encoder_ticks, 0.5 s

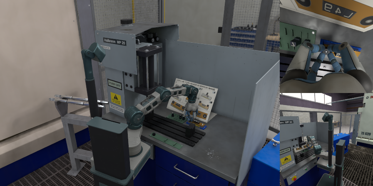R joints -19 52 59 47 1 74 101, 659 -236 34, 0 0 -100, -71 -71 0, 19, tips 0 -19 156, 18 0 157, 0 18 157, -19 0 157. Torso joints 572. Base. Camera -967 -645 1034, 80 43 -42, 46 -89 -4
1836,2635,2718,2581,2057,2893,3203,19,0,-19,156,18,0,157,0,18,157,-19,0,157,572,0,0,2048

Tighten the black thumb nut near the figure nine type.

1831,2641,2691,2592,2051,2912,3181,24,0,-21,156,21,0,157,0,21,157,-22,0,157,572,0,0,2048
